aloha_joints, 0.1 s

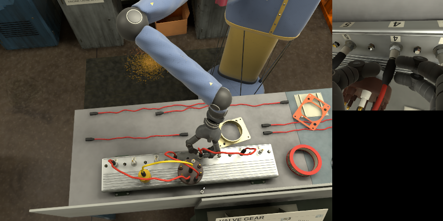R joints 95 29 -111 108 -67 -33 60, 845 -89 121, 52 -6 -85, -24 95 -21, 23, tips 0 -23 159, 15 21 160, -15 22 160. Torso joints 767. Base. Camera 1197 -87 1350, -38 -17 -91, -34 94 -3
[1.666, 0.498, -1.944, 1.884, -1.166, -0.583, 1.045, 0.15, 0.000, -0.023, 0.159, 0.015, 0.021, 0.160, -0.015, 0.022, 0.160, 0.767, 0.000, 0.000, 0.000]

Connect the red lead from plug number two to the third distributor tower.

[1.663, 0.507, -1.933, 1.878, -1.154, -0.556, 1.030, 0.12, 0.000, -0.020, 0.159, 0.015, 0.018, 0.160, -0.015, 0.018, 0.160, 0.767, 0.000, 0.000, 0.000]
